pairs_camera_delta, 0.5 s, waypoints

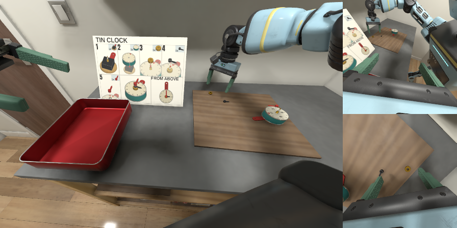R 233 -143 576, -6 73 68, -69 -52 50, 95. L -223 -58 197, 91 21 37, 11 72 -69, 110. Base. Camera 1241, 0 -70 -71

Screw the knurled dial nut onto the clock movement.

R: position x=-21 y=-9 z=+18 rotation rx=+2.7 ry=-3.7 rz=-8.9 | L: position x=+0 y=+0 z=-1 | base forward=+0 left=+0 turn_left=+0.0
